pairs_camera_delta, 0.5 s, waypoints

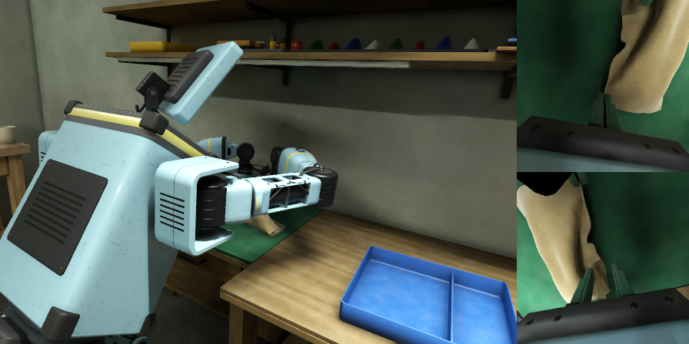R 54 143 1249, -16 95 28, 67 -10 73, 32. L -56 124 1344, -3 99 17, -68 10 -73, 2. Base. Camera 513, 5 -96 -27

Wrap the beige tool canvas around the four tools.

R: position x=-1 y=+8 z=+3 rotation rx=+0.0 ry=+0.2 rz=+0.0 | L: position x=+0 y=+0 z=+0 rotation rx=-0.1 ry=-0.1 rz=-0.1 grip=-2 | base forward=+0 left=+0 turn_left=+0.0
